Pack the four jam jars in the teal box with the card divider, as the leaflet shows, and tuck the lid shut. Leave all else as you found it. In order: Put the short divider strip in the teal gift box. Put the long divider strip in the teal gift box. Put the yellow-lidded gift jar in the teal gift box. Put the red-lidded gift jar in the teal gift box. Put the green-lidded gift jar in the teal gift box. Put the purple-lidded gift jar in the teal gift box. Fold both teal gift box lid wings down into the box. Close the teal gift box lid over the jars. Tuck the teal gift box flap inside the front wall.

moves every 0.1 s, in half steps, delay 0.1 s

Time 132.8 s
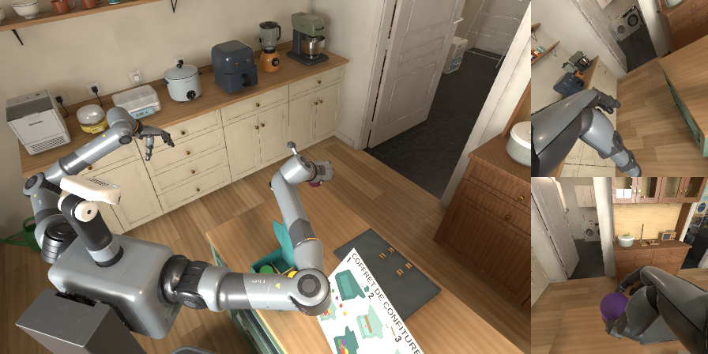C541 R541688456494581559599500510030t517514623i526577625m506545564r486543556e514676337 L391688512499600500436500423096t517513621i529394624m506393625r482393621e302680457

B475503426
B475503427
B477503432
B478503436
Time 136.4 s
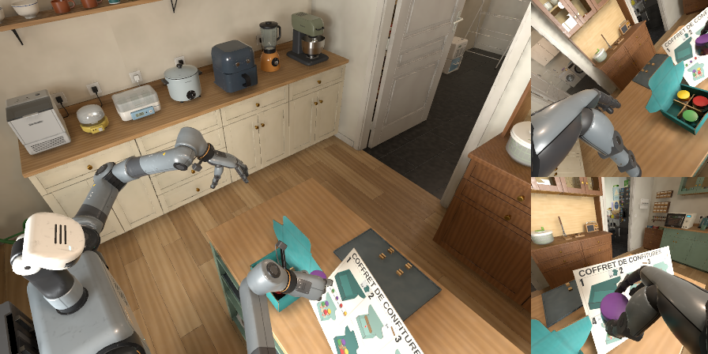C541 R525725386526581552590500456030t517514623i526577625m506545564r486543556e487705284 L458688463500600501404500471096t517513621i529394624m506393625r482393621e353680464

R448548581
R450548581e500532580
R450548582e496526581
R453546584e489526585
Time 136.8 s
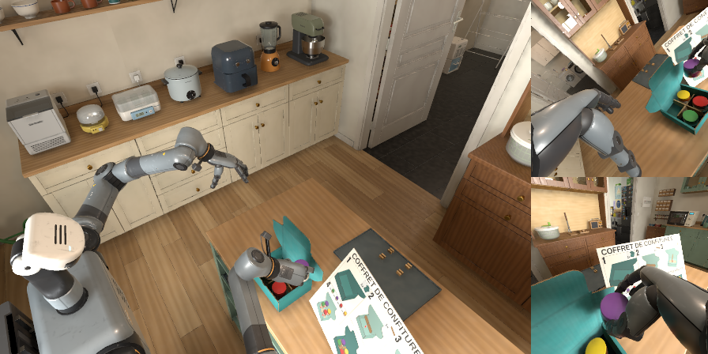C541 R514736404526581552590500456030t517514623i526577625m506545564r486543556e487713302 L458688463500600501404500471096t517513621i529394624m506393625r482393621e353680464

R455546585e482524585
R461544583e479518582
R467540582502498499500e476514579
R472538580e475508575
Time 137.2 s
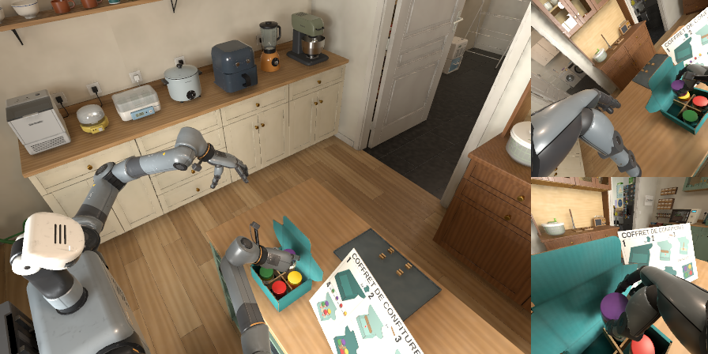C541 R505746422526581553590500456030t517514623i526577625m506545564r486543556e482717321 L458688463500600500404500471096t517513621i529394624m506393625r482393621e353680464

R478532570e475504568
R488518541
R495504512t506525495i498475494
hold
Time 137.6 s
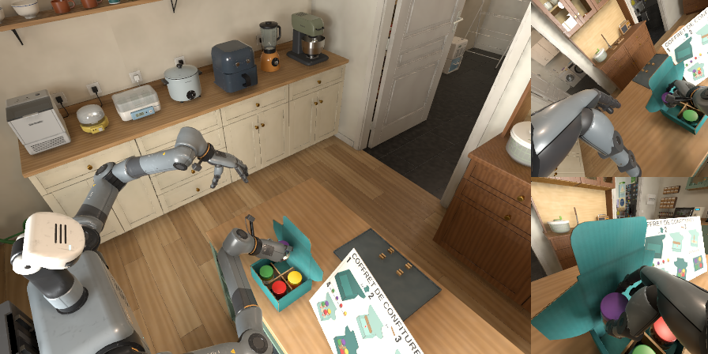C541 R502751433526581553590500456030t517514623i526577625m506545564r486543556e478718330 L458688463500600500404500471096t517513621i529394624m506393625r482393621e353680464

R501496496500500500500
hold
R499502498
R494522494
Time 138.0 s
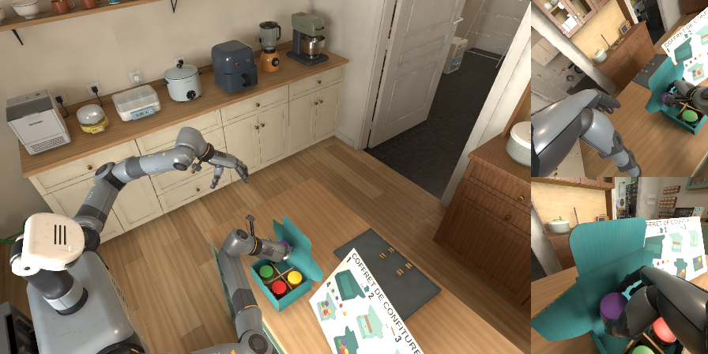C541 R502751432526581553590500456030t518514623i526577625m506545564r486543556e478718330 L458688463500600500404500471096t517513621i529394624m506393625r482393621e353680464

R488542489
R491558490
R497566497e489518497
R499568498e489516499
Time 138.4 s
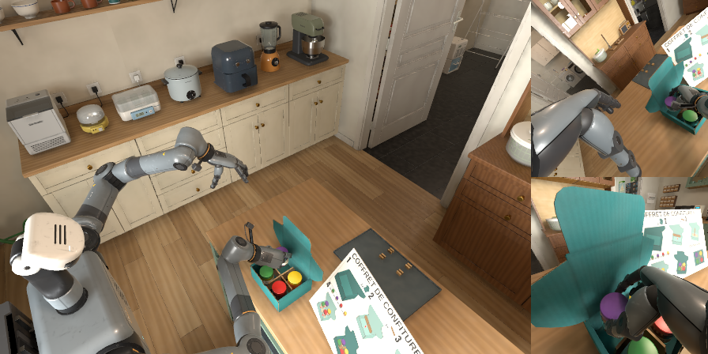C541 R501763431526581553590500456030t518514623i526577625m506545564r486543556e476722328 L458688463500600500404500471096t517513621i529394624m506393625r482393621e353680464

R500558500e488516502
R498544501t503525495e490512501
R497528499
R499512496
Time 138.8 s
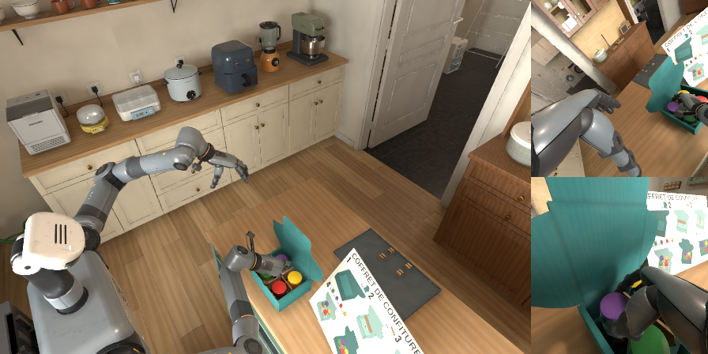C541 R501773431526581553590500456030t517514623i526577625m506545564r486543556e474725329 L458688463500600500404500471096t517513621i529394624m506393625r482393621e353680464

R499502498t503519497i498481496
Rt501506499i499494499
R500498500t501499500i500501500
Rt501499500i500501500
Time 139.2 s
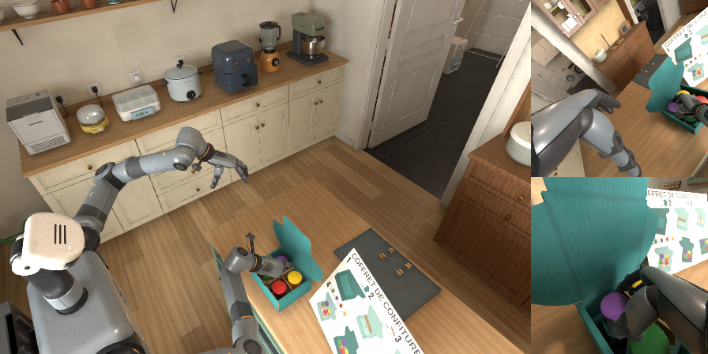C541 R501774431526581553590500456032t516513623i526579625m506545564r486543556e474725329 L458688463500600500404500471096t517513621i529394624m506393625r482393621e353680464

Rt501498500i500501500
Rt500498500i500502500
Rt500496500i500504500m500500502r500499502
Rt500498500m500499505r500499505
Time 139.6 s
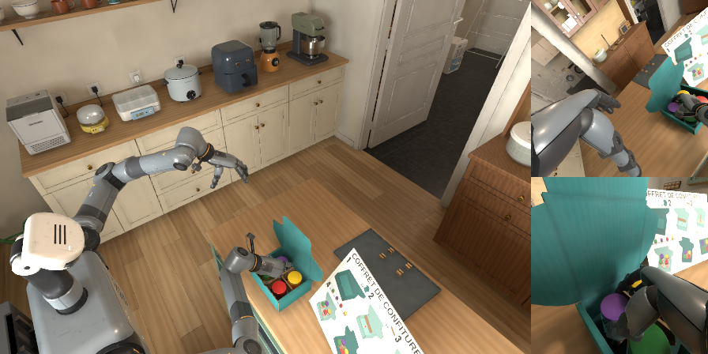C541 R501774431526581553590500456037t517510623i527582625m506545564r486543557e474725329 L458688463500600500404500471096t517513621i529394624m506393625r482393621e353680464

Rm500500506r500499505
Ri500500499m500500506r500499505
Rm500500506r500499505
Ri500499500r500499505
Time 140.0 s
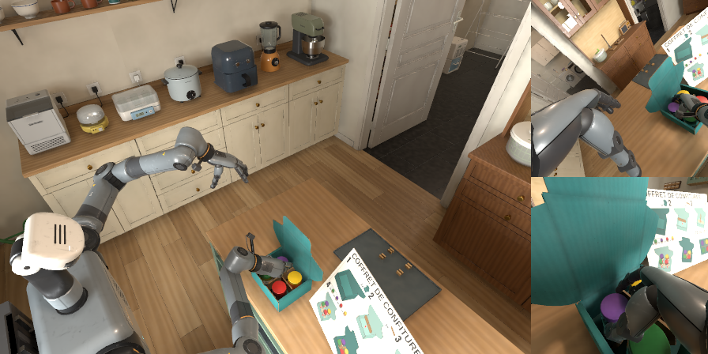C541 R500774431526581553590500456038t517509623i527583625m506544572r487541563e474725329 L458688463500600500404500471096t517513621i529394624m506393625r482393621e353680464

Rt500501500
Rm500500501
hold
hold
R501498502
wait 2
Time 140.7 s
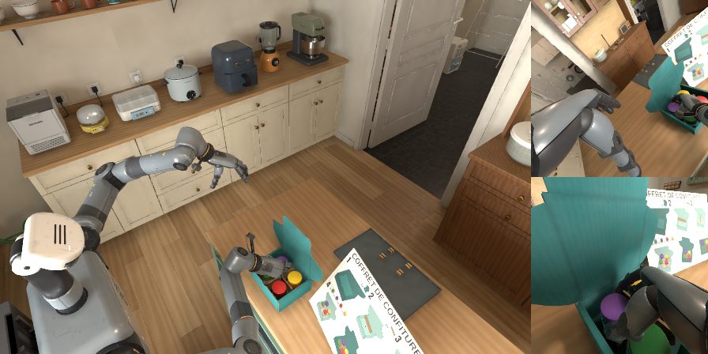C541 R501774431526581553590500456037t517510623i527582625m506544575r487540567e474725329 L458688463500600500404500471096t517513621i529394624m506393625r482393621e353680464

hold
R500472500 L529534499487494493500t500491502i500505501m500505500r501506500
R499442498 L559568501474486489500t500485502i499510501m500511500r501512500
R501418491500494500500e526474483 L572584503469484487500t500486502i499513501m500512500r501512500
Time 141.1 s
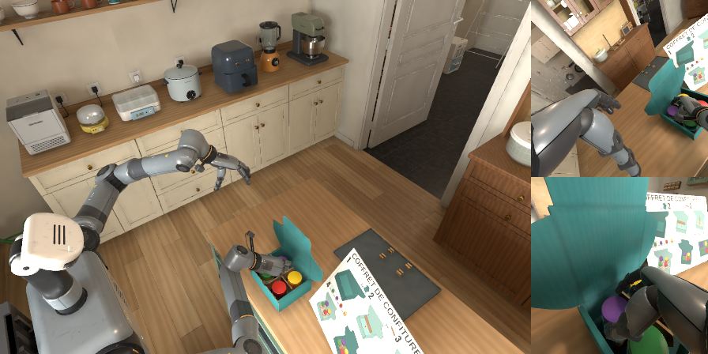C541 R500767431526581553590500456037t517510623i527582625m506544575r487540567e475724328 L464695463504600491406501466090t516506623i528400625m506399625r483400621e356684464

R500410481498488501500e536466468 L574584502470484484500i499512500m500512500r501512500
R503416461499476503500 L571582499470484484500i499511500m500512500r501512500
R506426444499466503500 L570582497470484484500i499511500m500512500r501512500
R514432429499464503500 L570580497470484484500t500498498i499511500m500512500r501512500
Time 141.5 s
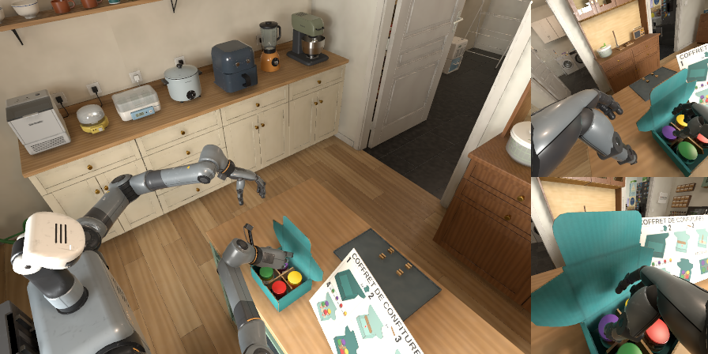C541 R501749423516581556596501472037t517510623i527582625m506544575r487540567e483717315 L480713462517594469411501455064t517496625i527416625m506415625r484416621e363696463

R522434422499464504500e530454382 L570582497470484484500t500493499i500505500m500505500r500505500
R535436422499462504500e522440376 L565580499472484486500t500491500i500505500m500505500r500504500
R545444429499462504500 L554566500477486486500t500489500
R553454440501462502500 L532540501487492491500t500496500i500505500m500503500
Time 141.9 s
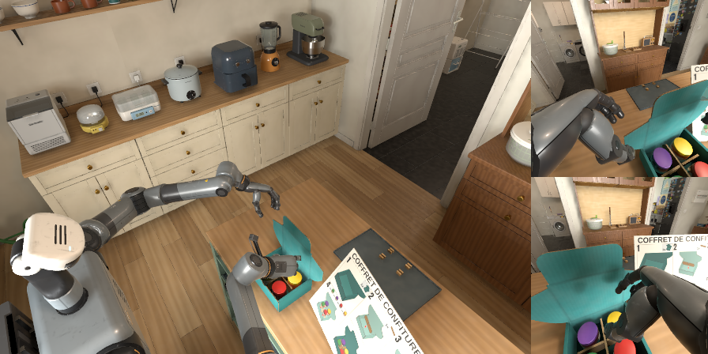C541 R507735407498582558600503500037t517510623i527582625m506544575r487540567e488706290 L495728461530583453416500446047t517487624i526423625m506423625r485423621e371707458

R554466452501462502500 Lt500500499i500501500r500501500
R552476465500462500500 L500500500499498498500t500498500
R547486477500462500500 L498500501t500491499i500504499m500503499
R543496484499462498500 Lt500498500i500499500m500500499
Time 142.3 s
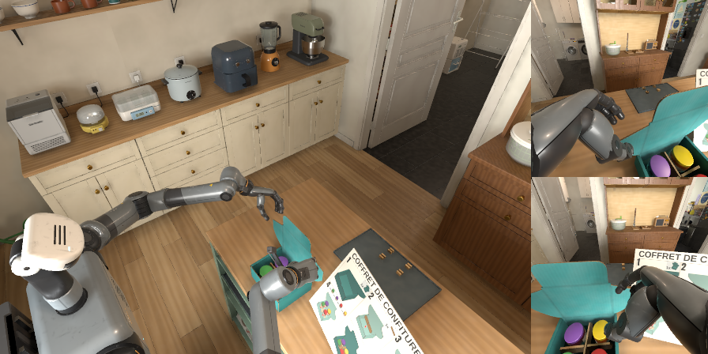C541 R517730399481581555596503529037t517510623i527582625m506544575r487540567e486695276 L496730461532582452417500445041t517483623i526426625m506424624r485424621e371709457

R544502486501462496500 Lt500499500m500499500
R553510483501462496500 Lt500502500
R557514482499466498500
R539506490499480498500
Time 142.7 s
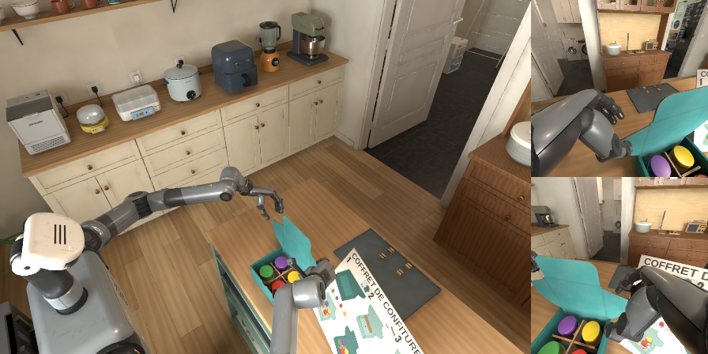C541 R528732395469582548584501554037t517510623i527582625m506544575r487540567e487690276 L496730461532582452417500445042t517482623i526424625m506424624r485424621e371709457

R512502498e504488507
R498500501500498500500e499494498
Re499496498
hold
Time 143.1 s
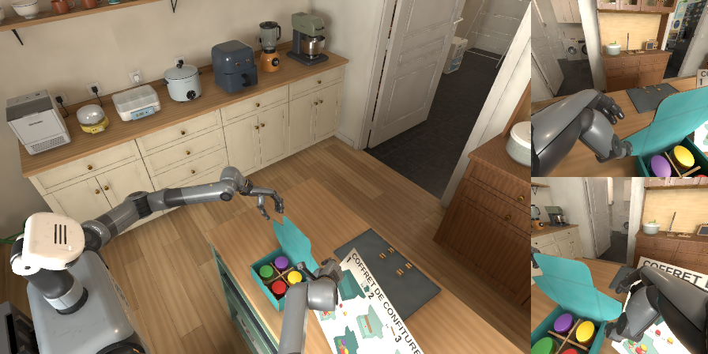C541 R530732395467582547582500557037t517510623i527582625m506544575r487540567e487689276 L496730461532582452417500445042t517482623i526424625m506424624r485424621e371709457

hold
hold
R500502500
hold
R499502498
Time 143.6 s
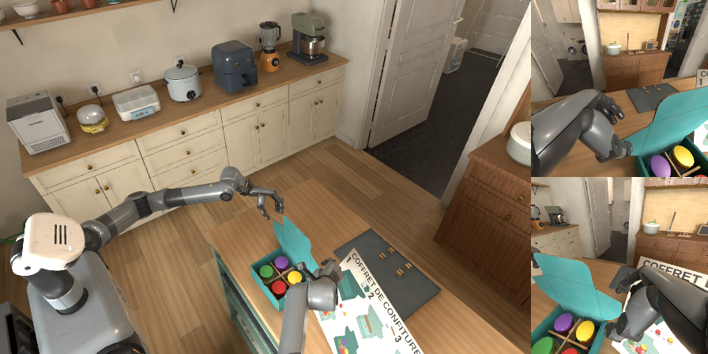C541 R530732395467582547582500557037t517510623i527582625m506544575r487540567e487689276 L496730461532582452417500445042t517482623i526424625m506424624r485424621e371709457

hold
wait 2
Rt500499500i500501500m500500501
Rt500495501i501507501m500501512r500499505
Rt500487500i501515500m500510531r500501524
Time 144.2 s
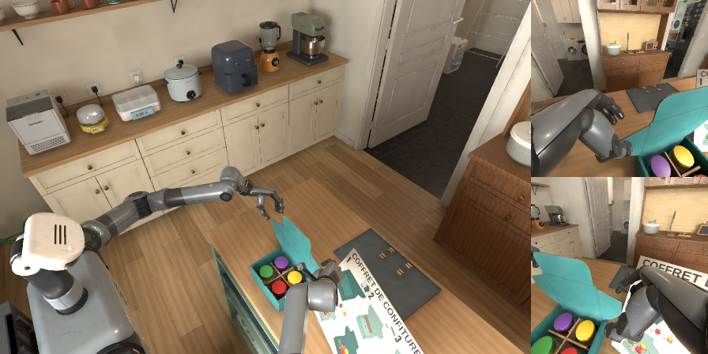C541 R530732395467582547582500557038t517509623i527583625m506544576r487540567e487689276 L496730461532582452417500445042t517482623i526424625m506424624r485424621e371709457

Rt500481499i502520498m500538545r499527549
Rt500483498i501513498m500559535r496555548
Ri501509498m500551515r495562526
Rm500525501r497534506
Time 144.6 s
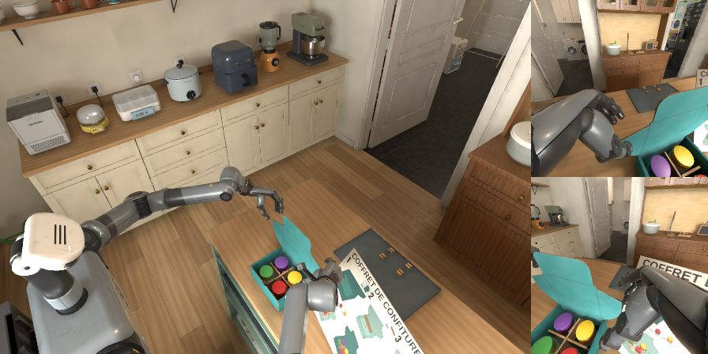C541 R530732395467582547582500557091t517489622i529603624m506590625r485578622e487689276 L496730461532582452417500445042t517482623i526424625m506424624r485424621e371709457

Rm500509499r498517497
Rr499508498
Le500486506
Le493470513
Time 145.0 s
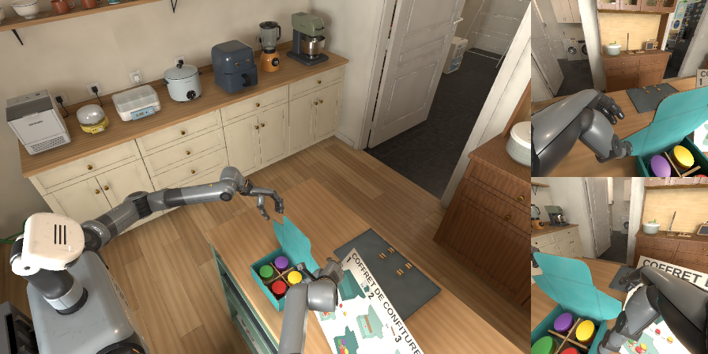C541 R530732395467582547582500557096t517487622i529607623m506606624r482606621e487689276 L496730461532582452417500445042t517482623i526424625m506424624r485424621e371708458

Le492460515
Le494458514
hold
hold
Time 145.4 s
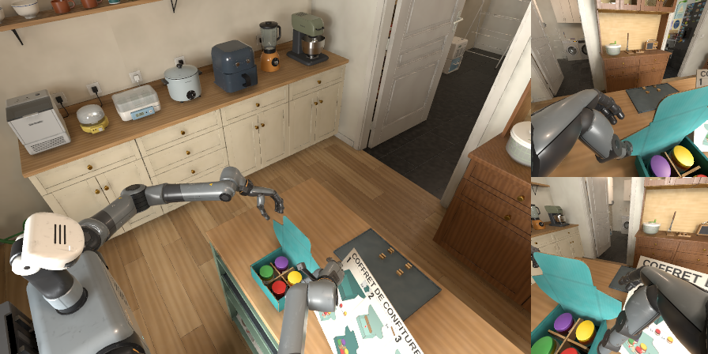C541 R530732395467582547582500557096t517487622i529607623m506607624r482607621e487689276 L496730461532582452417500445042t517482623i526424625m506424624r485424621e370700461

hold
R492500496t500503501i499491501m500496500r500496500 L500504500t500496500i500505500m500504500r500504500
R487502493t500509502i499486502m500490500r501490500 L501508497t500495500i499506500m500505500r500505500
R491506499t500511502i499485501m500488500r501489500 L503508495i499506500m500505500r500505500
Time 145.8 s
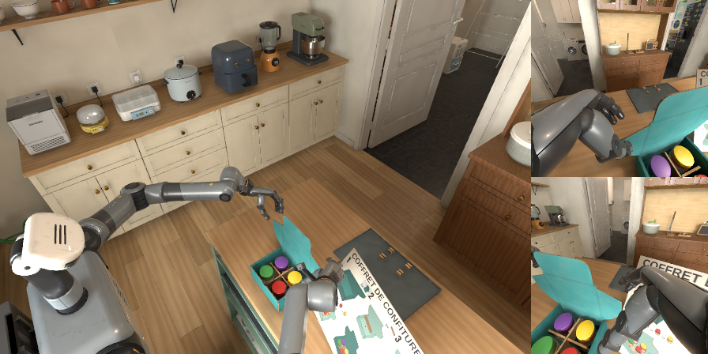C541 R529732394467582547582500557096t517489622i528600624m506604624r482604621e487688275 L496731461532582452417500445038t517481623i526427625m506426624r485426621e370701460

R500506506t500511501i499488500m500488500r501489500 L503508495t500496500m500504500r500504500
R503508510t500511500i499489500m500488500r501489500 L503508495t500499500i500502499m500501500
R504510511t500509499i499489500m500488500r501489500 L503510495t501491498i500506498m500502499
R503510510t500510499i499489500m500488500r501489500 L503508495t500501500i500501500m500500501
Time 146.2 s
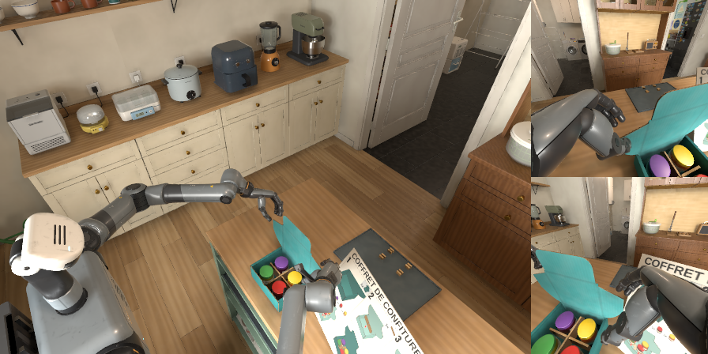C541 R529734396467582547582500557066t517504624i527584625m506588624r484589621e487690277 L497732460532582452417500445029t517477623i525432624m506430624r485430621e370702460

R501508510t500511500i499488500m500488500r501488500 L503508495t500493499i500504500m500503500
R501508510t500512500i499495500m500488500r501488500 L503508495t499502501i500497501m500501500
R502510508t500511500i499494500m500497500r501489500 L503508495
R503510510t500506500i500498500r501494500 L503508495m500499500
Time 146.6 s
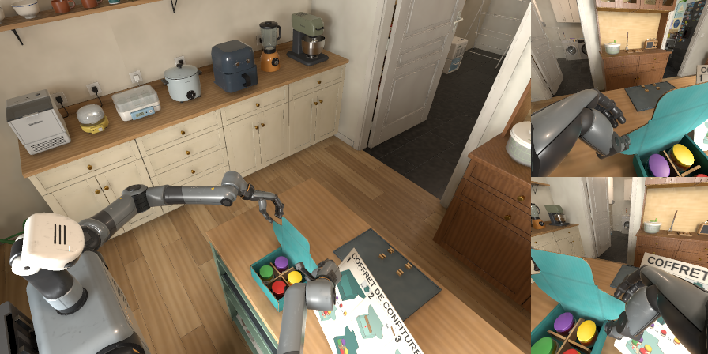C541 R529736398467582547582500557039t517517624i526572625m506573624r485574621e488691279 L497734459532582452417500445023t517473623i525433624m506432624r485431621e371703460

R501508510t500503500i499494499m500498500r500497500 L503508495
R501508510t500502500i500494499m500496500r501494500 L503506495
R502508508t500504499i499493499m500494499r501493500 L503506495
R503508510t500506499i499494499m500495499r501493500 L503508495
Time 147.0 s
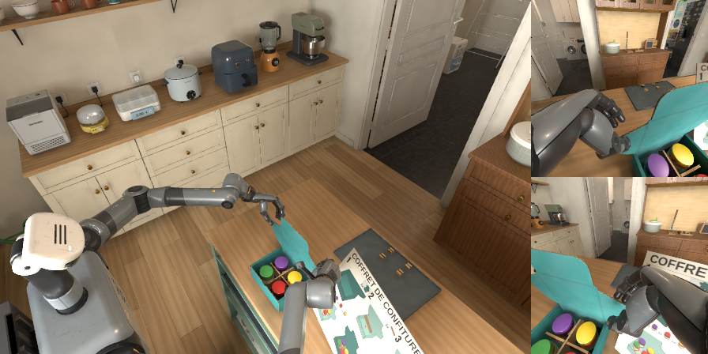C541 R530738400467582547582500557030t517522624i525566624m506571624r486567621e489693281 L498736458532582452417500445027t516475623i525432625m506431624r485431621e371704459

R501510510t500507498i500494499m500495499 L503510495
R501510510t500500501i501506501m500501501r499506500 L503508495
R502510508t500498501i500504501m500500501r500497500 L503508495t500497500i500503500m500502500r500503500
R502508508t500501501m500497501r501494500 L504512492t500495500i500505500m500505500r500505500
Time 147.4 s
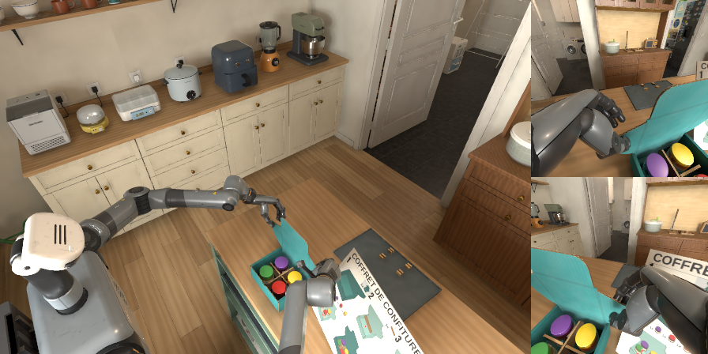C541 R530740402467582547582500557024t517526623i525565624m506568624r486565621e489695283 L499738457532582452417500445027t516475623i525432625m506431624r485431621e372705459

R502506508t500505500m500495500r501494499 L504514492i500505500
R504504507t500505500m500495500r500500499 L503508495t500496500i499505500m500505500r500505500
R504502507t500504500i500501500m500495500 Lt500497500i499505500m500505500r500505500
R506500505t500504500m500495500 Lt500496500i499506500m500505500r500505500
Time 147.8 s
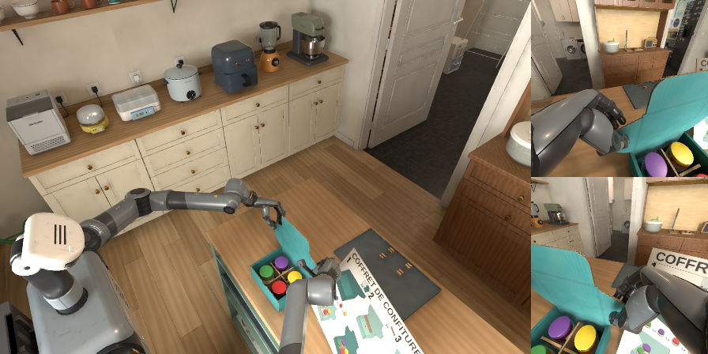C541 R531741403467582547582500557018t517530623i525566625m506563625r486560621e489696285 L500740456532582452417500445015t517469623i525438625m506437624r486437621e373706458

R505500503t500504500m500495500 Lt500496500i499506500m500505500r500505500
Rt500504500m500495500 Lt500496500i499506500m500505500r500505500
R503498501t500504500m500495500 Lt500496500i499506500m500505500r500505500
Rt500504500m500494500 Lt500496500m500505500r500505500
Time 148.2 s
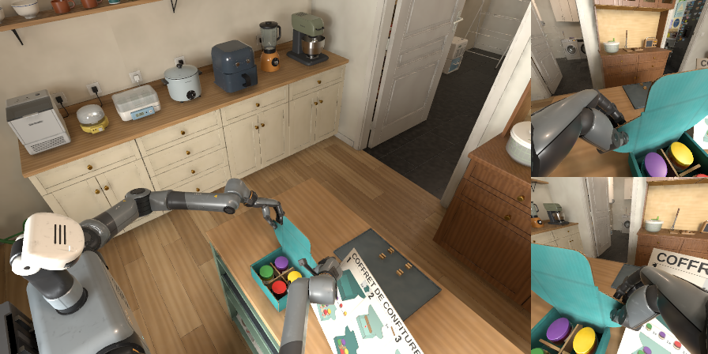C541 R532741404467582547582500557010t517535623i525567625m506557625r486561621e490696286 L500740456532582452417500445004t517465624i524445625m506444625r487443621e373706458

R498500501500502500500t500504500m500500499 L500500500500498500500t500499500i500502499m500500499r501506500
R492500496500516500500t500504500m500501499 L497500499500494500500t501491497i500506497m500501499r501506500
R487500493500528500500t500504498i500497499m500496498 L495500497500490500500t503481492i499511495m500503498r500503499
R485500492500534500500t501512495i499492498m500491497r500499500 L495500497500488500500t503474489i499513494m500506497r500505498
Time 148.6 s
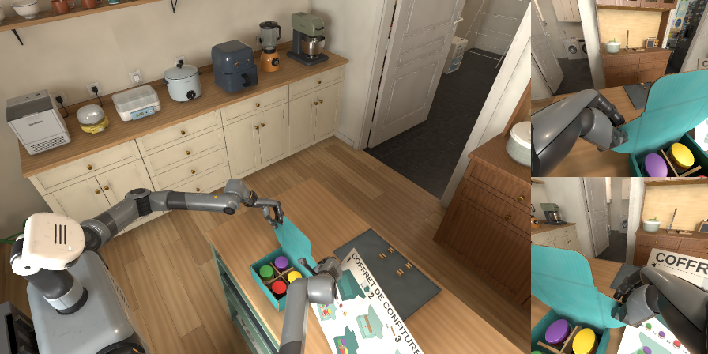C541 R532741404471582550587501550006t517539624i525567625m506557625r486561621e489697284 L499740456533582453418500442000t517464624i524448624m506446624r487448622e372706458

R486500494500536500500t502519491i499487496m500488495r500497499 L495500497500486500500t503476490i499513494
R486500496500536500500t502520491i499489497m500488495 L495500497500486500500i499514494
R486498496502536499500m500487494 L495500497500488500500t504476490e494500502
R484498497502536499500t503519492m500486494 L495500497500488500500
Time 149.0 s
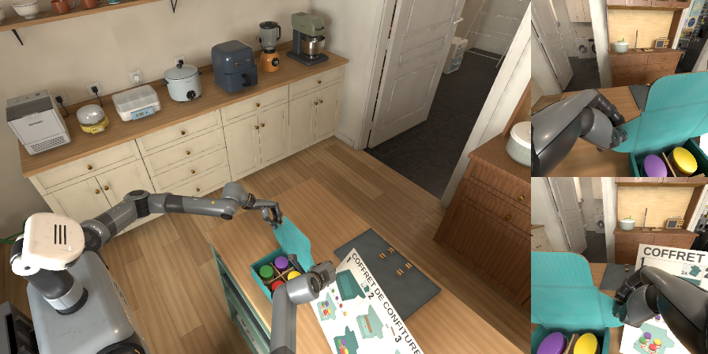C541 R529741403485582555597500526000t517542622i524556622m506556626r486559620e487703283 L499740455538582457424500435000t516462623i524449624m506448623r487448622e370708458

R484500497500536500500m500485493 L495500497500486500500r500506497
R483498499500536500500t504520491r500498500e500518521 L495500497500486500500
R484498501501536502500i500496498e501516525 L494500495498488501500
R484498503501536502500e501518531 L497500497498488501500
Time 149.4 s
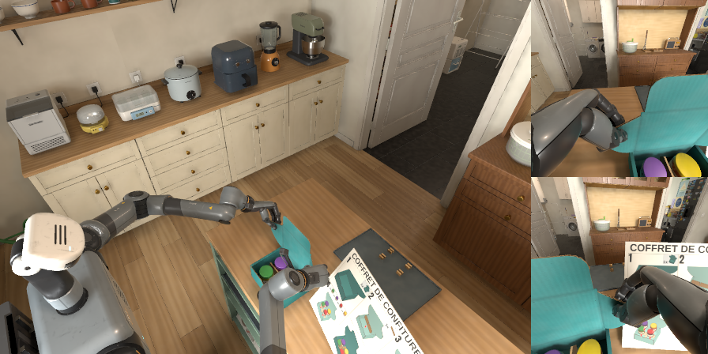C541 R527741402501582558600500499000t517542622i524556622m506556626r486559620e486708286 L498740455542582460431501428000t516462623i524449624m506448623r487448622e369710458

R484498503500536500500 L496500495500486500500
R484498503500536500500 L494500495500486500500
R485498505500536500500m500485493r500497499 L494500495500488500500
R485498505500536500500 L496500495500488500500
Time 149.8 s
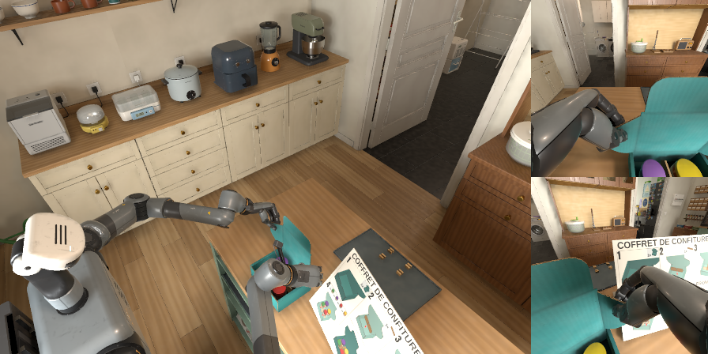C541 R524741402516582555596500472000t517541622i524556622m506556626r486559620e486713295 L497740454546582465438500421000t516462623i524449624m506447623r487448622e369712457

R485498505501534502500 L496500495500488500500
R491498505501520502500 L497498497500492500500
R496498501
R497498499500502500500
